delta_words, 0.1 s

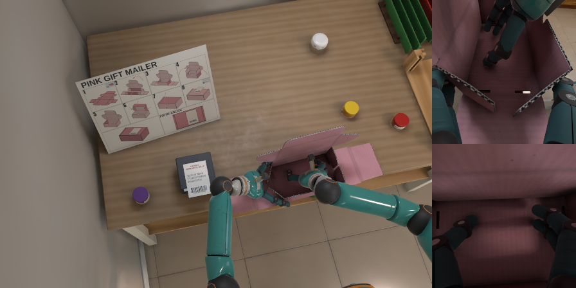R 298 1324 388, -9 84 54, 97 -6 25, 79, tips 0 -48 146, 12 47 147, -12 50 146. L 212 1304 336, 84 51 21, 24 1 -97, 126, tips 0 78 144, 12 -80 143, -12 -77 146. Base. Camera 2146, 0 94 34, 100 0 0

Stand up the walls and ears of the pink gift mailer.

R right 2 down 14 tipnear 1 tipright 1 open 1t500497501i500500500m500495502 L right 7 down 1 away 5 ccw 1 close 1t500496502i500502502m500503501 B500500500
